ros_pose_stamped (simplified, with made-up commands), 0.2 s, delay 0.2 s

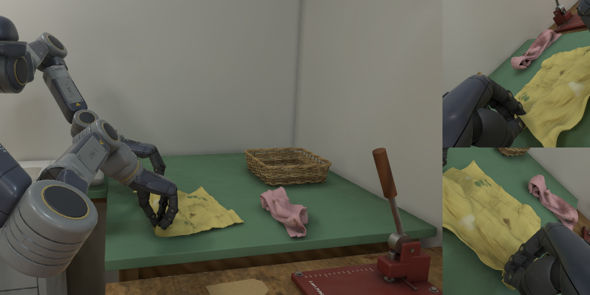R 438 64 29, 7 10 -99, 93 36 10, 0, tips 16 38 125, 22 50 126, 5 48 126, -13 47 122, -27 49 109. L 425 258 56, 40 -9 -91, -89 19 -41, 0, tips 17 -47 121, 23 -56 126, 5 -49 122, -13 -49 122, -27 -51 109. Base. Camera 449 -814 385, 14 97 -21, 99 -14 2
right_pose: {position: {x: 0.4384, y: 0.0637, z: 0.0285}, orientation: {x: -0.564, y: -0.823, z: -0.060, w: 0.000}}
right_gripper: {position: 0.0000}
right_thumb: {thumb_x: 0.0160, thumb_y: 0.0378, thumb_z: 0.1247}
right_index: {index_x: 0.0219, index_y: 0.0498, index_z: 0.1255}
right_middle: {middle_x: 0.0054, middle_y: 0.0485, middle_z: 0.1259}
right_ring: {ring_x: -0.0126, ring_y: 0.0468, ring_z: 0.1217}
right_little: {little_x: -0.0273, little_y: 0.0489, little_z: 0.1092}
left_pose: {position: {x: 0.4253, y: 0.2582, z: 0.0556}, orientation: {x: -0.614, y: 0.762, z: -0.164, w: 0.128}}
left_gripper: {position: 0.0000}
left_thumb: {thumb_x: 0.0168, thumb_y: -0.0475, thumb_z: 0.1211}
left_index: {index_x: 0.0225, index_y: -0.0564, index_z: 0.1255}
left_middle: {middle_x: 0.0049, middle_y: -0.0489, middle_z: 0.1224}
left_ring: {ring_x: -0.0125, ring_y: -0.0494, ring_z: 0.1217}
left_little: {little_x: -0.0272, little_y: -0.0515, little_z: 0.1094}
base: {forward: 0.0000, left: 0.0000, turn_left: 0.000}

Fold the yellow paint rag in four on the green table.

right_pose: {position: {x: 0.4593, y: 0.0510, z: 0.0281}, orientation: {x: -0.577, y: -0.814, z: -0.060, w: -0.003}}
right_gripper: {position: 0.0005}
right_thumb: {thumb_x: 0.0205, thumb_y: 0.0775, thumb_z: 0.1024}
right_index: {index_x: 0.0183, index_y: 0.0278, index_z: 0.1141}
right_middle: {middle_x: 0.0048, middle_y: 0.0358, middle_z: 0.1184}
right_ring: {ring_x: -0.0126, ring_y: 0.0475, ring_z: 0.1217}
right_little: {little_x: -0.0279, little_y: 0.0494, little_z: 0.1095}
left_pose: {position: {x: 0.4521, y: 0.2460, z: 0.0556}, orientation: {x: -0.602, y: 0.771, z: -0.167, w: 0.126}}
left_thumb: {thumb_x: 0.0198, thumb_y: -0.0755, thumb_z: 0.1050}
left_index: {index_x: 0.0192, index_y: -0.0340, index_z: 0.1153}
left_middle: {middle_x: 0.0049, middle_y: -0.0455, middle_z: 0.1208}
left_little: {little_x: -0.0270, little_y: -0.0514, little_z: 0.1094}
base: {forward: -0.0182, left: -0.0024, turn_left: 0.031}
